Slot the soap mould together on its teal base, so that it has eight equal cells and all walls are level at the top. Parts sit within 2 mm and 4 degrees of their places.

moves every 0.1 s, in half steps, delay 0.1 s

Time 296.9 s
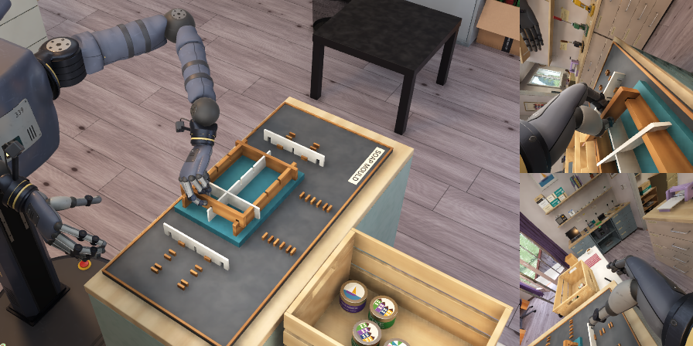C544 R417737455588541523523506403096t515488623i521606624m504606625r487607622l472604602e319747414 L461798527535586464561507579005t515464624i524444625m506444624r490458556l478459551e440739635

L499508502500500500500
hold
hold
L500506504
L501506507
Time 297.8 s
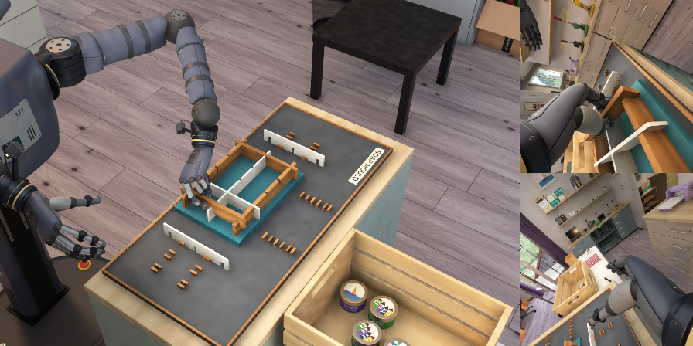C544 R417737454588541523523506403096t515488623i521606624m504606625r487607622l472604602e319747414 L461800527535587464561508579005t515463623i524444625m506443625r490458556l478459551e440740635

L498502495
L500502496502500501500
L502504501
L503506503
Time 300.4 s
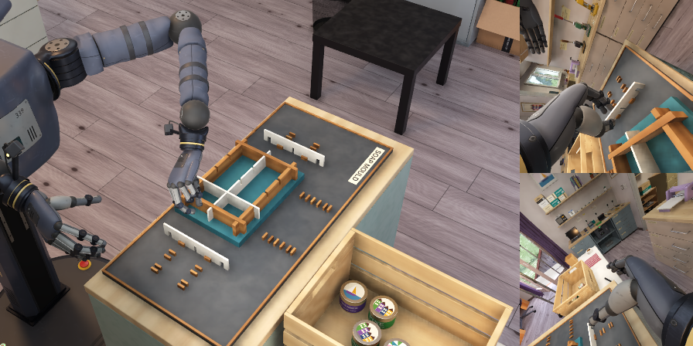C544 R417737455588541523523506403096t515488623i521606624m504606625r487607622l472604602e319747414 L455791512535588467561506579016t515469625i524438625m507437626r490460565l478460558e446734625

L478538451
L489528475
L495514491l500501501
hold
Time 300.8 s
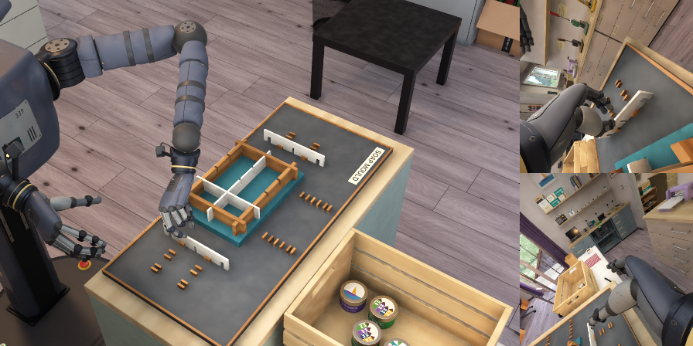C544 R417737454588541523523506403096t515488623i521606624m504606625r487607622l472604602e319747414 L451798502535588467560506579016t515469625i524438625m507437626r490460566l479460559e450734612

hold
hold
L502520501501500498500
L502540501
L500544500
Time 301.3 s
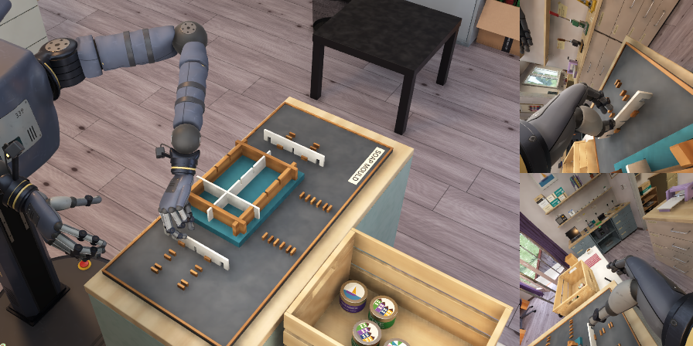C544 R417737455588541523523506403096t515488623i521606624m504606625r487607622l472604602e319747414 L451800502535587467560506579016t515469625i524438625m507437626r490460566l478461560e450735611

L500536500t500494500i500504500m500505500
L500522500i500505500m500506500
L499510502t500493500i500505500m500506500
Lt500494500i500505500m500506500
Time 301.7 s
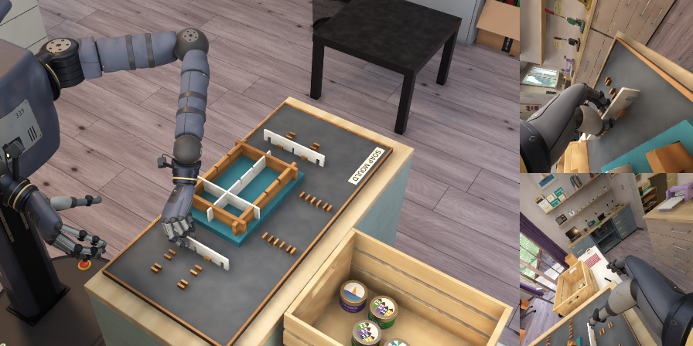C544 R417737455588541523523506403096t515488623i521606624m504606625r487607622l472604602e319747414 L451808502535587467560505580009t515465625i524441625m507441626r490460566l478461560e451738610

Lt500494500i500505500m500506500
L500500500t500498499i500506500m500501499
Lt501494498i499502499m499503498
Lt501487496i498504498m499506497r500500498l500499498
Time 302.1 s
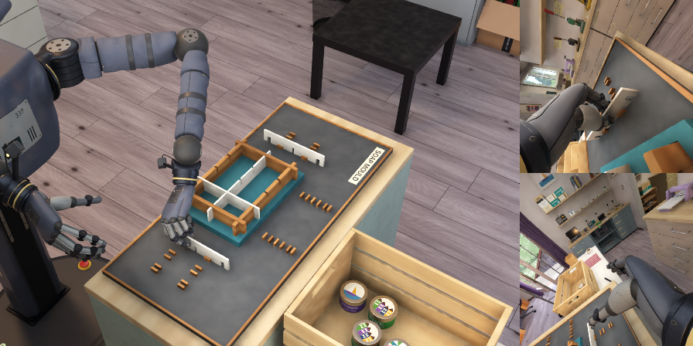C544 R417737455588541523523506403096t515488623i521606624m504606625r487607622l472604602e319747414 L451808502536587467560506579002t515462626i525445626m507445627r490460566l478461560e451739610

Lt502481493i498507496m499509496r500500497l501500497
Ll501499497
Lr500500497l501499497
L500496500i498508497r500500497
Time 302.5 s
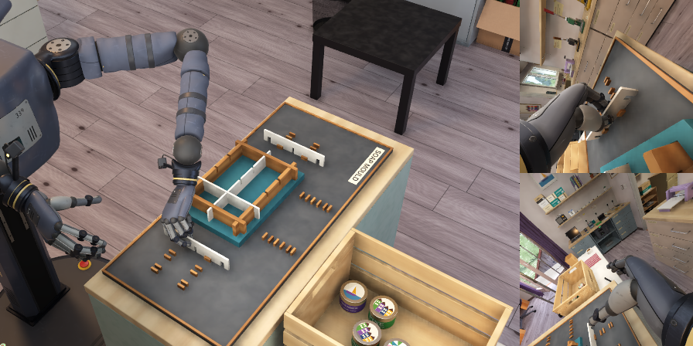C544 R417737455588541523523506403096t515488623i521606624m504606625r487607622l472604602e319747414 L451808502536587467560505579000t515460625i524445625m506445626r490460564l479461557e451739610

L500476500m499509496l500500498
L500454504t502482493i498509497r500500497l500500498
L509436519m499510495l500500498e491472529
L521430540r500499497l500499498e485472548
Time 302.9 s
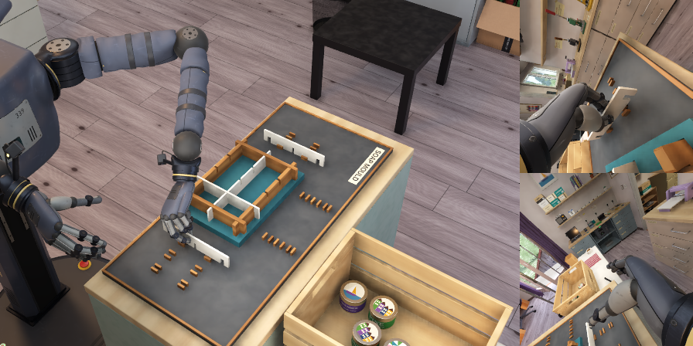C544 R417737455588541523523506403096t515488623i521606624m504606625r487607622l472604602e319747414 L451803502536587467560506579000t515460625i524445625m506445626r490460561l479460554e451737611

L537442565r500499497l500499498e476488568
L547460585e468502582
L551474595e462514584
Re502502501 L553482596r500499499l500499499e459510576
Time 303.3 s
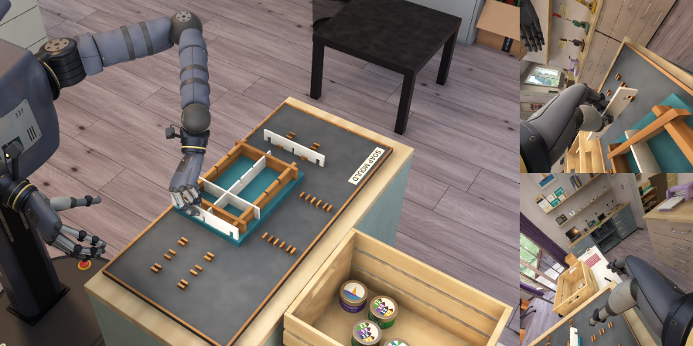C544 R417738455588541523523506403096t515488623i521606624m504606625r487607622l472604602e319747414 L458791515536587467560505579000t515460625i524445626m506445626r490459557l478459552e445734625

L555490597
L554490594
L553494592r499499499
L547502587
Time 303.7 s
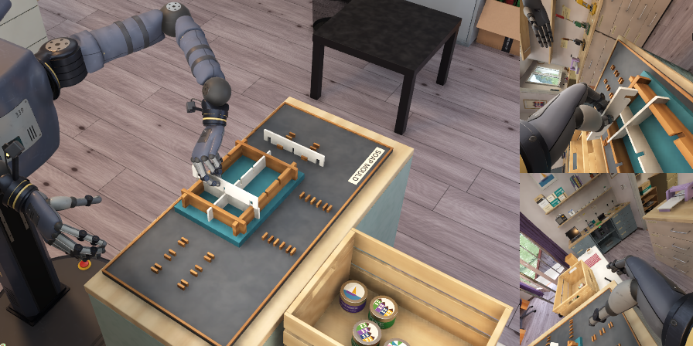C544 R417737455588541523523506403096t515488623i521606624m504606625r487607622l472604602e319747414 L470788536535587467560506579000t515460625i524445626m506445626r490458556l478458551e436736640

L532512560
L518520532
L508516512
hold
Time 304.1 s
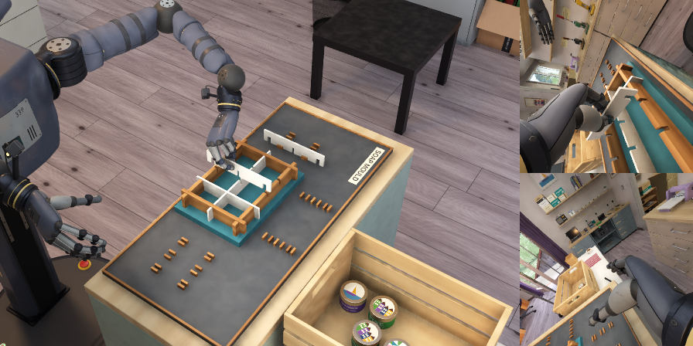C544 R417737455588541523523505403096t515488623i521606624m504606625r487607622l472604602e319747414 L477789550535587466561506579000t515460625i524445626m506445626r490457556l478458551e432738646

hold
hold
hold
L501500498
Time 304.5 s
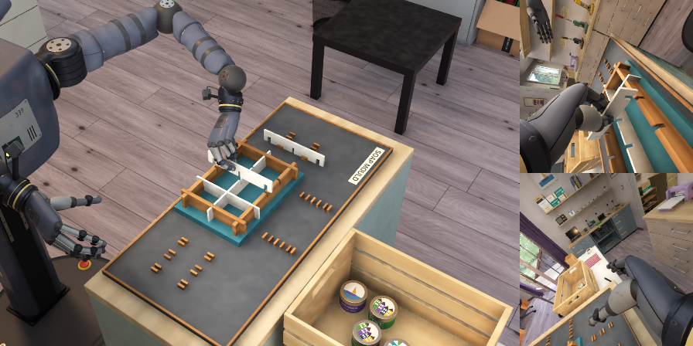C544 R417737455588541523523506403096t515488623i521606624m504606625r487607622l472604602e319747414 L478791551535587467560506579000t515460625i524445626m506445626r490457556l478458551e432738646

hold
L499500497
hold
hold
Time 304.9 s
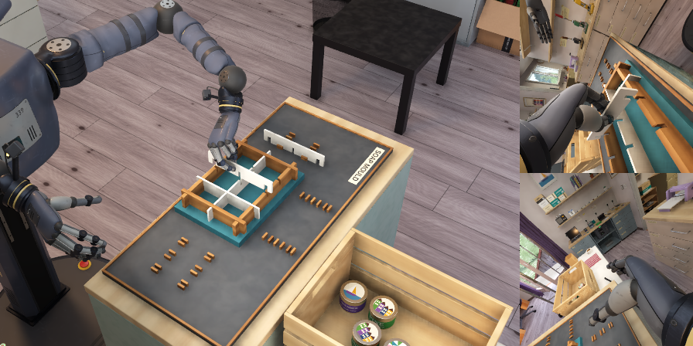C544 R417737455588541523523506403096t515488623i521606624m504606625r487607622l472604602e319747414 L478791550535587467560505579000t515460625i524445626m506445626r490457556l478458551e432738646

Lt501482493i497510496
hold
L501504503498502499500
L502510505495504498500
L501516503
L499520502
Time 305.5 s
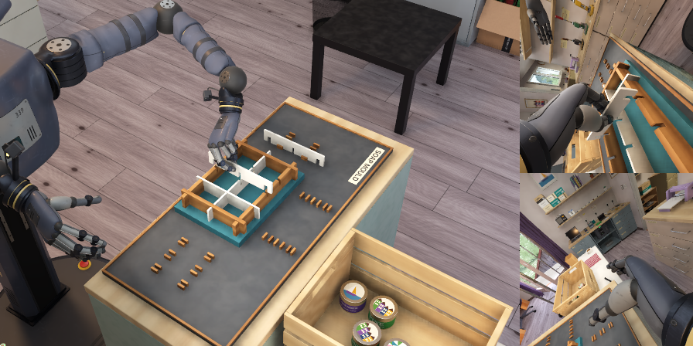C544 R417737455588541523523506403096t515488623i521606624m504606625r487607622l472604602e319747414 L478792551536587465562506578000t514460625i523445625m506445626r490457556l478458551e432739646

L500524500
L500526500
L500524500
L500522500
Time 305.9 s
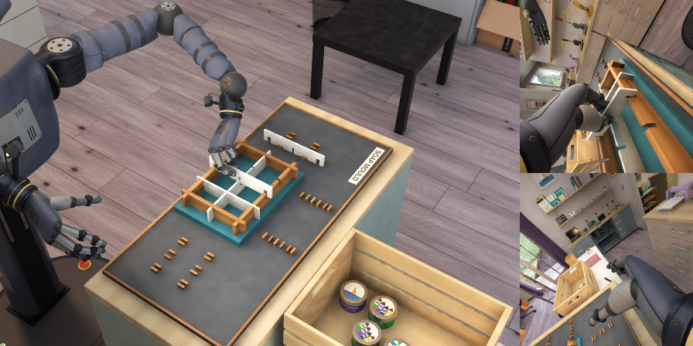C544 R417737455588541523523506403096t515488623i521606624m504606625r487607622l472604602e319747414 L478797551536586464562507578000t514460625i523445625m505445626r490457556l478458551e432740646

hold
hold
hold
hold
